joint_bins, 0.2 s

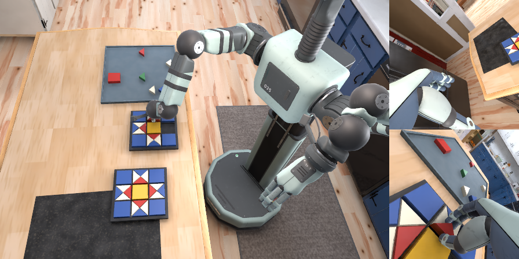R joints 112 4 22 82 69 -35 88, 485 -301 39, 0 0 -100, -49 -87 0, 17, tips 13 23 104, 20 52 105, 5 53 105, -8 36 47. L joints 171 45 45 103 72 -25 -40, 472 279 415, 0 0 -100, -100 0 0, 81, tips 13 10 103, 18 -89 104, 3 -89 105, -11 -90 102. Torso joints 829. Base. Camera 820 349 1021, -38 -42 -82, -82 57 8

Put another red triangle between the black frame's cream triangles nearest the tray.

128 128 128 128 128 128 128 47 127 120 130 129 131 129 128 130 129 128 128 128 128 128 128 128 128 128 128 255 128 128 128 128 128 128 128 128 128 128 128 128 128 128 128 128
